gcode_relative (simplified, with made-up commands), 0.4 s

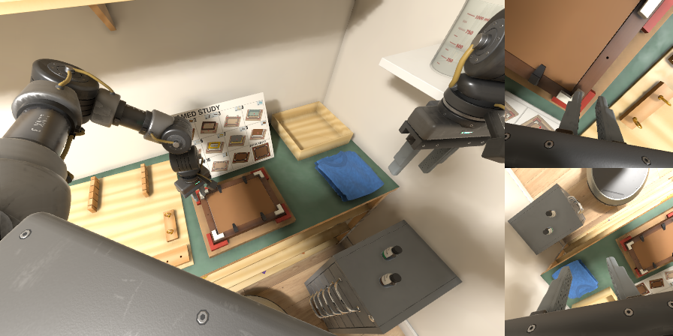R 450 -170 462, 0 0 -100, -42 91 0, 50. L 426 344 98, 0 0 -100, -92 39 0, 21. Base. Head 20 52. Camera 121 26 768, 58 21 -79, 34 -94 0

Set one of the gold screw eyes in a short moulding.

T2 G91 G1 X-60.3 Y23.1 Z0.6 A-0.2 B0.2 C30.6 S21.0
